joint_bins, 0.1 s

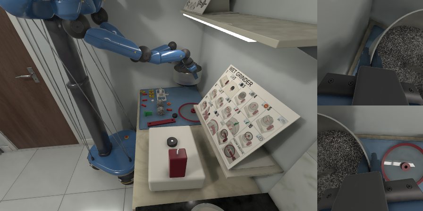R joints -23 54 33 -6 -58 11, 770 53 233, 47 11 -87, 23 -97 1, 9. L joints 4 30 77 -4 -78 10, 716 281 234, 48 11 -87, 24 -97 1, 8. Torso joints 786. Base. Camera 404 -1004 758, 4 80 -59, 100 -8 -4

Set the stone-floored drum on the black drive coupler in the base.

129 121 143 127 120 127 0 125 126 131 126 126 129 1 128 128 128 128
